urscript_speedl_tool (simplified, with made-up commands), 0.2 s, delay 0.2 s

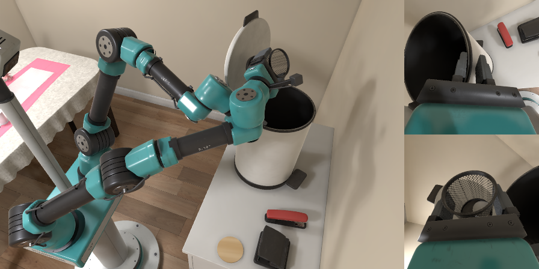R 198 470 700, 46 -5 88, 57 78 -26, 77. L 176 649 631, 78 59 -19, -56 53 -63, 21. Camera 1941, -1 74 68, 100 1 0

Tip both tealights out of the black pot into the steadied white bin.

right: speedl(in_tool([0.000, 0.000, 0.000, 0.00, 0.00, 0.00]), a=5)
right: rq_move(62)
left: speedl(in_tool([0.000, 0.000, 0.000, 0.00, 0.00, 0.00]), a=5)
left: rq_move(213)
